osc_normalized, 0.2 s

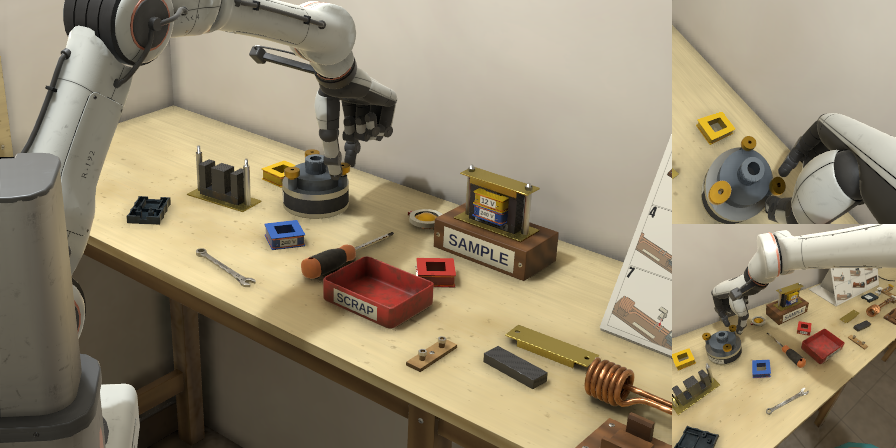R 642 -423 89, 1 1 -100, 86 -51 0, 18, tips 22 39 177, 22 94 178, 9 62 95, -14 58 88, -31 56 79. Base. Camera -1066 -263 799, 90 -8 -43, -8 -100 1

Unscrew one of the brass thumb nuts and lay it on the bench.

[0.001, 0.001, 0.002, 0.000, 0.000, -0.272, 0.73, 0.000, 0.000, 0.000, 0.000, 0.000, 0.000, -0.003, 0.000, 0.021, 0.001, 0.000, 0.008, -0.005, 0.003, 0.001, 0.000, 0.000, 0.000]
